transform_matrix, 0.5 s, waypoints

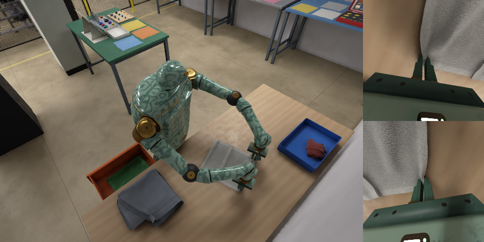R 588 -124 816, -2 -1 -100, 100 -2 -2, 5. L 602 108 816, -3 1 -100, -100 1 3, 7. Base. Camera 586 -678 1975, -36 55 -75, 87 48 -6
right matrix: 0.019 1.000 -0.022 0.588 1.000 -0.019 -0.010 -0.124 -0.010 -0.022 -1.000 0.816; gripper: 0.005
left matrix: -0.010 -1.000 -0.030 0.602 -1.000 0.010 0.010 0.108 -0.010 0.030 -1.000 0.816; gripper: 0.007
base: 0.000 0.000 0.000

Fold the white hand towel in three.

right matrix: 0.020 0.999 -0.026 0.586 1.000 -0.021 -0.009 -0.125 -0.010 -0.026 -1.000 0.811; gripper: 0.000
left matrix: -0.009 -0.999 -0.038 0.599 -1.000 0.009 0.009 0.110 -0.009 0.038 -0.999 0.811
